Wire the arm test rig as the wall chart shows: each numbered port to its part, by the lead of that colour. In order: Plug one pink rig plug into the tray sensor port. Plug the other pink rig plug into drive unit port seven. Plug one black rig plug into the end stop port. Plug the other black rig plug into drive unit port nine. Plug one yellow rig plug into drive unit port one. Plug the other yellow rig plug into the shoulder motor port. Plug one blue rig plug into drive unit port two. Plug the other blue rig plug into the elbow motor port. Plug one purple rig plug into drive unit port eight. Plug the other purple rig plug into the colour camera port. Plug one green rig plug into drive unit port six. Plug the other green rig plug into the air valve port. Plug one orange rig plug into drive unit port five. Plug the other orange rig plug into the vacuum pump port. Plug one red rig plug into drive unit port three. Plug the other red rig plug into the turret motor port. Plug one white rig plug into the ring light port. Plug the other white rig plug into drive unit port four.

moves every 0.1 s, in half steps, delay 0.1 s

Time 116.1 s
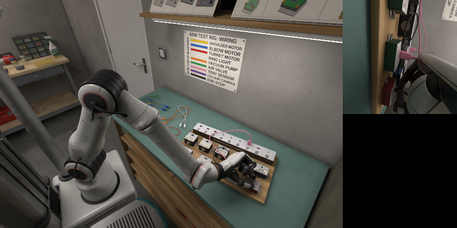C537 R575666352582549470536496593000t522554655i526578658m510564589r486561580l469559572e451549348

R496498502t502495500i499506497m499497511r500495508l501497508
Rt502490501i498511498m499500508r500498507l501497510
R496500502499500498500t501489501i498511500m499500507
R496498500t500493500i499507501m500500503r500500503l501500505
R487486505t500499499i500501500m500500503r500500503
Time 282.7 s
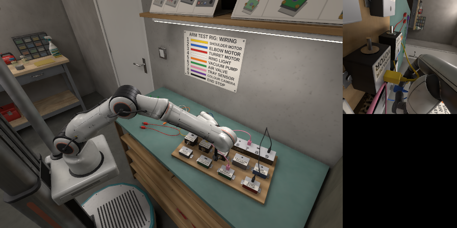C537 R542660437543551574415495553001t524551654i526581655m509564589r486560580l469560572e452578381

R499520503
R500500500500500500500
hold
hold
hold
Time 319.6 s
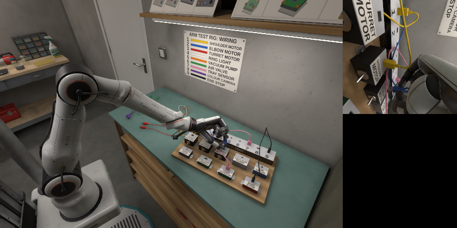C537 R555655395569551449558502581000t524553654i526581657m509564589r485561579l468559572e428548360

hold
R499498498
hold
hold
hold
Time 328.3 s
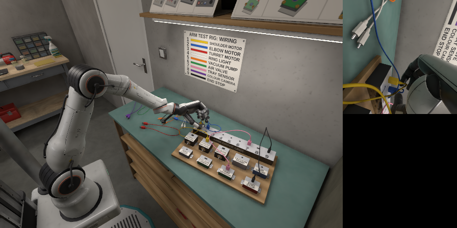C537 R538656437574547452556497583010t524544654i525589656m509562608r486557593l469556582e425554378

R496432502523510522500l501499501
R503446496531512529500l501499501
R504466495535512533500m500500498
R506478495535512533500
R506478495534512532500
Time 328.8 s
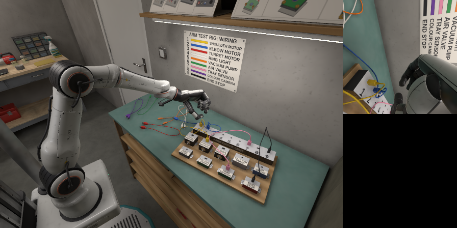C537 R536643438557570458564494576009t524545654i525588656m509562606r486557594l470555584e419548369

R505480493532512531500
R505482493532512531500
R505482493532512531500
R505484493531512529500
R505484493534512530500
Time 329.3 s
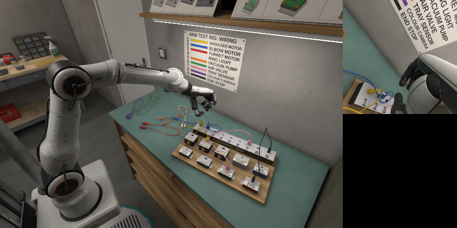C537 R537639438529593477574493566009t524545654i525588656m509562605r486557594l470555584e421546363

R505486493532512531500
R503484494535512533500
R500480496540512538500
R485462510536506535500
R459442537527494526500
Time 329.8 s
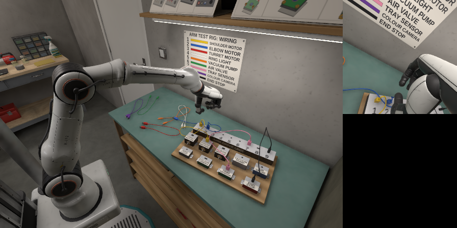C537 R536635438499600506583498556009t524545654i525588656m509562605r486557594l470555584e426547359

R434446564520484517500
R420470575516482514500
R417498579515482515500
R417520579516480514500
R432552565516478514500
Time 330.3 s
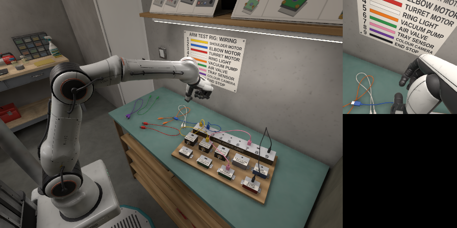C537 R519625456480595523576500565009t524545654i525588656m509562605r486557594l470555584e425547360

R454588542515480512500
R473612525515482512500
R480618517515482512500
R484610513514486511500
R486596507512490510500
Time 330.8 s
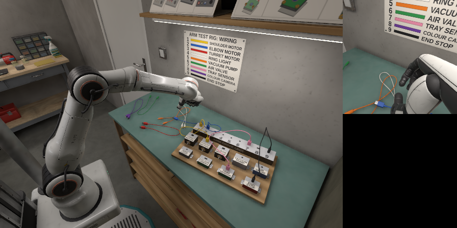C537 R506648468465589529561498579009t524545654i525588656m509562605r486557594l470555584e434553367

R488580504508492507500
R492568502505496504500
R496552500
R496536497501500502500
R496520497
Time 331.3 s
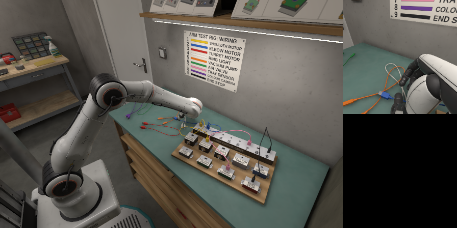C537 R504669471458585532556497583009t524545654i525588656m509562605r486557594l470555584e443562372

R499508498
R499500498
hold
hold
R490508503
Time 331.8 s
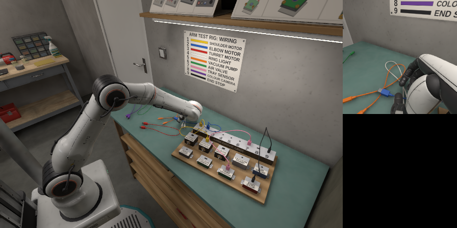C537 R504672470457585532556497583009t524545654i525588656m509562605r486557594l470555584e444563373

R480518506501502497500
R473524509
R475522508500504500500
R481518507
R485512506
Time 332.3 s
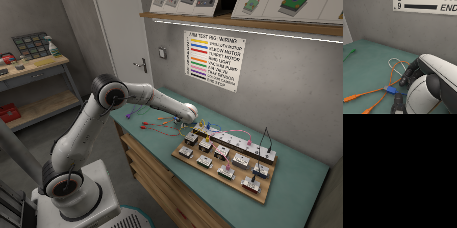C537 R498677473458585533558497582009t524545654i525588656m509562605r486557594l470555584e443563374

R486508507
R484508508
R486506507
R490504503
R496500500
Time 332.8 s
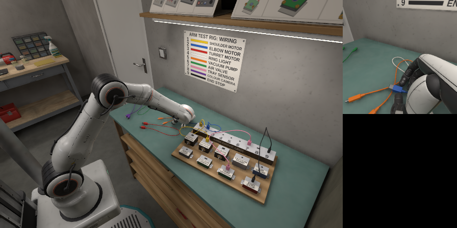C537 R495680475459585533558497582009t524545654i525588656m509562605r486557594l470555584e442564376

hold
hold
Rt500504500i500495500
hold
Rt500504500i500495500
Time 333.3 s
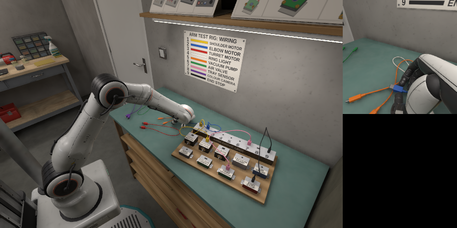C537 R495680475459585533558497582006t524547654i525586657m509562605r486557594l470555584e442563376

Rt500503500i501495500
Rt500501500i500497499
Rt501508496i502490495m500500497r500500497l500501498
Rt502516493i503484491m500499495r500500496l501500496
Rt501513494i502487493r500500496l501501496
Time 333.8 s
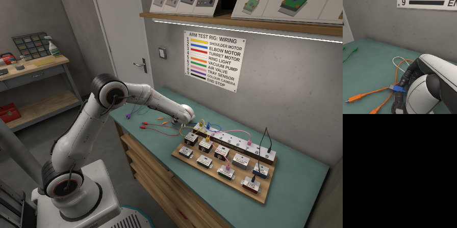C537 R495680475459585533558497582001t525550654i526582656m509562603r486557592l470556583e442564376

Rt501509497i502491496m500500495r500500496l501501496
Rm500500495r500500496l501501496
Rr500501496l500501497
Rt501509496m500500496r500501496l500501497
R499494498m500500496r500501496l500501497
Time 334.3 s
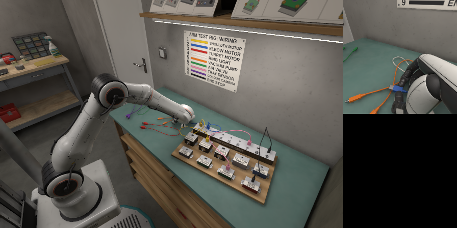C537 R495680475459585533558497581000t524550654i526582656m509561596r486557586l470557577e442564376

R499488498
R499480498m500501496r500501496l500501497
R498474496
R498470496
R499468498m500502498r499502499
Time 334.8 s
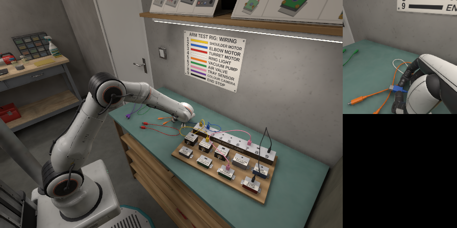C537 R494676475459585533558496581001t524550654i526582656m509563590r486559581l469559573e441562375

R499476498
hold
R499496498
hold
hold
R501490497494502505500
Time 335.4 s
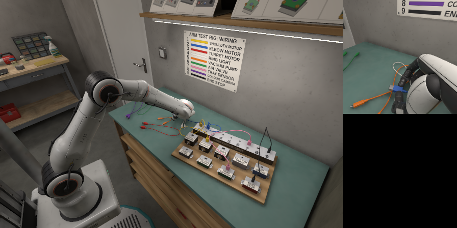C537 R495672475459585533558496581001t524550654i526582656m509564589r485560580l469559572e439560374

R504480498486506512500
R505472497479510516500t501510496i501489495r500501499
R507468496473512518500t502512495i502487494
R509462495468518517500t502515493i502485492
R510462493464524514500t502517492i503483491
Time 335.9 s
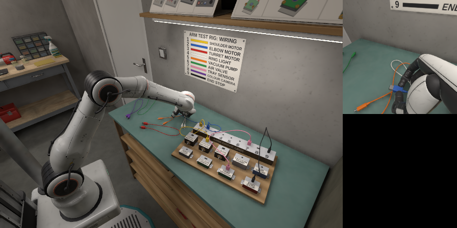C537 R495667475451584524563515576001t524550654i526581657m509564589r486561580l469559572e438560375

R507460492465530502500t503519491i504482490
R504460491468534490500t503521490i504480489
R501456493474536480500i502480488
R500460491483534473500
R497464490491530469500
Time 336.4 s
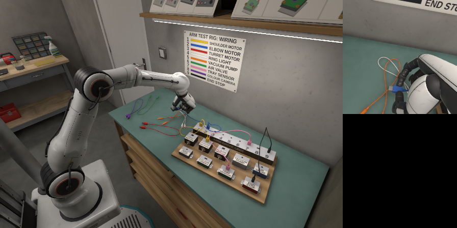C537 R498657473457589515583532546001t523551654i528581657m509564589r486561580l469559572e430555375

R497468490496530471500
R498472492500532473500
R496476493501534475500
R495480494501538479500
R495484494501546484500
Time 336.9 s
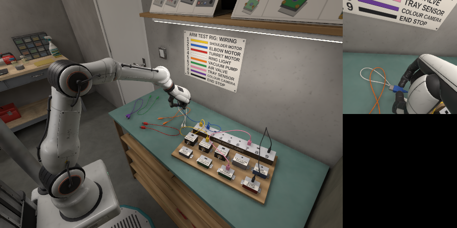C537 R500649471487597522598510516001t523551654i526581657m509564588r486561580l469559572e417547370

R495488494501552488500
R494492497502558490500
R494496497503560492500
R494502497507560492500
R491504496513560491500
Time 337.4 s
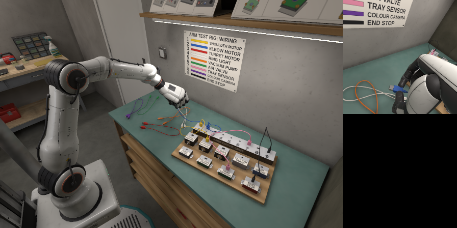C537 R500646471510596526594500467001t523551654i526581657m509564588r486561580l469559572e413549376

R491504496518558486500
R491504496519556484500
R489504497515558485500
R491504500511560487500
R492504502507560492500
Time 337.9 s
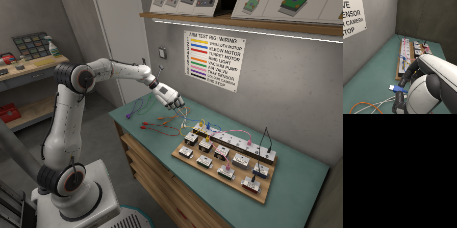C537 R500645471538588529562499422001t523551654i526581657m509564588r486561580l469559572e413554386

R495504503506562495500
R495504503509562500500
R495506503514560502500
R497504499524556503500
R496502497532552506500
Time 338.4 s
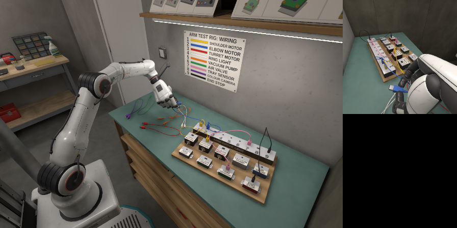C537 R499646471554584511509507401001t523551654i526581657m509564588r486561580l469559572e419571403

R499498494539546509500
R500498496542542516500
R502496495541538526500
R503496494540536533500
R505492493538534539500
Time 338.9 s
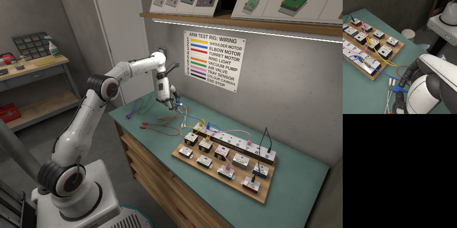C537 R499646471550585516464537415001t523551654i526581657m509564588r486561580l469559572e426573401

R505488493536536540500
R505482493536538535500
R507472492537540533500
R511456486539542532500
R515444481539540532500
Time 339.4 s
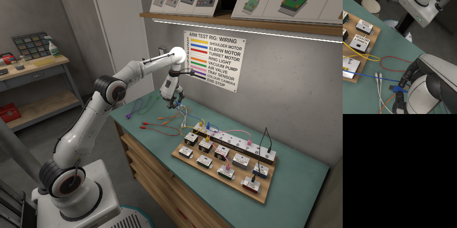C537 R500643470531590530424542450001t523551654i526581657m509564588r486561580l469559572e437571392

R516434478541534535500
R520430478541530540500
R525424474541526544500
R530422466543526543500
R544420450547528534500
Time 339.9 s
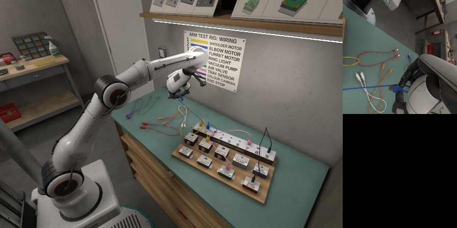C537 R504626466514584552403522492001t523551654i526581657m509564588r486561580l469559572e444566378

R555424433550530522500
R566446414546530510500
R575470402540528499500
R582488401529522499500
R583496400518516500500
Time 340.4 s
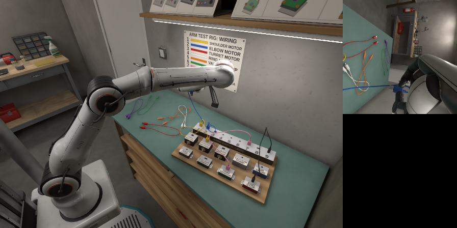C537 R520609449518560578403501523001t523551654i526581657m509564588r486561580l469559572e445558358

R586502401512512505500
R586500401511512512500
R583506400513520525500
R578514403518526534500
R567538404517528532500
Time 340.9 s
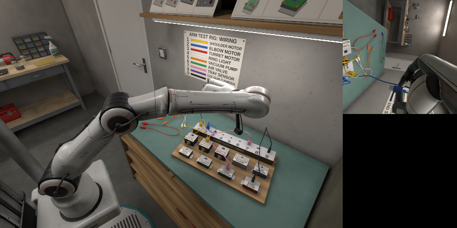C537 R544609422524552582408486536001t523551654i526581657m509564588r486561580l469559572e459568347

R552564410513526520500
R525584431503518496500
R503600449492512477500
R489596470486508469500
R486588482485508472500
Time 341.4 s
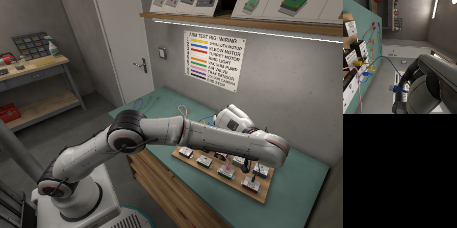C537 R556628401535548580418475551001t523551654i526581657m509564588r486561580l469559572e463574336

R491570491490504480500
R495556496
R496542497
R497526499497500499500t504519490i504481489
R496512500t503517492i503483491
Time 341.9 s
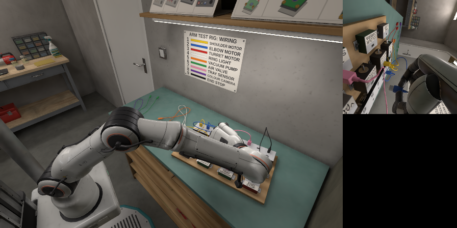C537 R555647398545547576417491554001t523551654i526581657m509564588r486561580l469559572e462572336

R496502500498500501500t503513494i503487493m500500499r500501498l500501499
Rt502510496i502490495
Rr500501499
Rm500500501
hold
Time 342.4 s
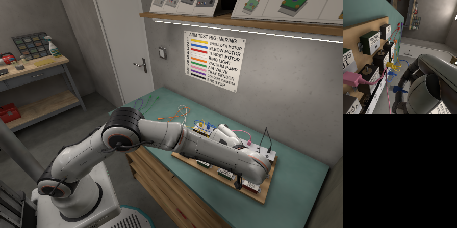C537 R555648398545548576417492555001t523550654i526581657m509564588r486561578l468560571e462572336

R498498501
hold
R496498502
hold
hold
R497502499
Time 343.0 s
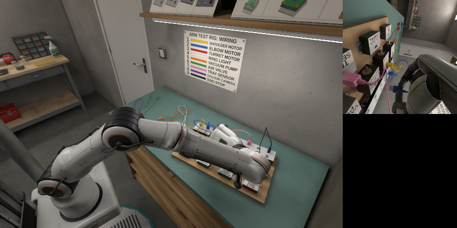C537 R555648398545548576417492555001t523550654i526581657m509564589r486562578l468560571e462572336

R497516499500502500500
R496532497498504501500
R496532497
R496522497500502500500
hold
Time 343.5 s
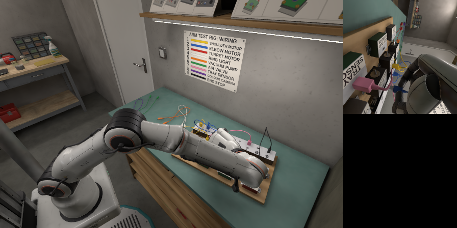C537 R555655398546549574418492556001t523550654i526581657m509564589r486562578l468560571e463573336

R496502500
hold
hold
hold
hold
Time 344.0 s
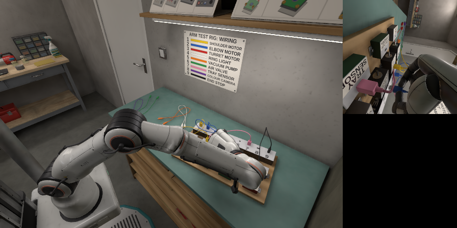C537 R554656398546549574418492556001t523550654i526581657m509564589r486562578l468560571e463573336

hold
hold
hold
hold
hold
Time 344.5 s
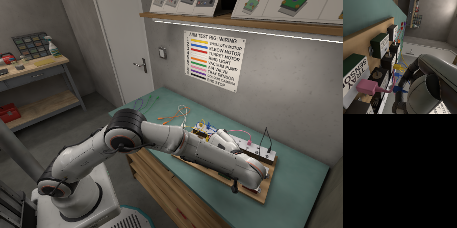C537 R554656398546549574418492556001t523550654i526581657m509564589r486562578l468560571e463573336

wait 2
R497500499
R497504499
R499508498
R500510500
R498508501
R496504500
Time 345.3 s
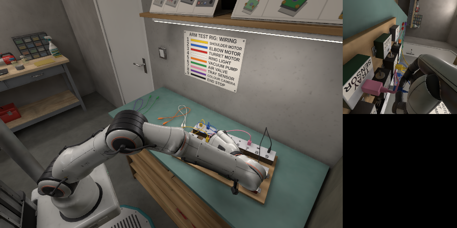C537 R555658397546549574418492556001t523550654i526581657m509564589r486562578l468560571e464574336

R497504499
R499506498
R498506501
R497504499t502511495i502489494r499500501l501499501
Rt502513494i502486493
